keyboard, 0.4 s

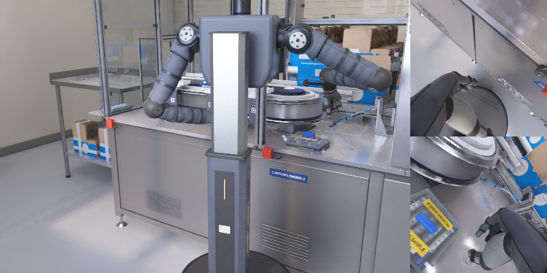R 588 457 1889, 10 99 -12, 39 7 92, 14, tips 14 26 124, 15 67 125, 6 43 74, -10 40 66, -21 39 60. L 134 651 1860, 61 72 -32, 37 -62 -69, 96, tips 15 12 123, 21 -106 124, 4 -106 125, -13 -107 122, -28 -104 102. Base. Camera 1416, 0 28 96, 100 2 0

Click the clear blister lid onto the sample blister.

esc
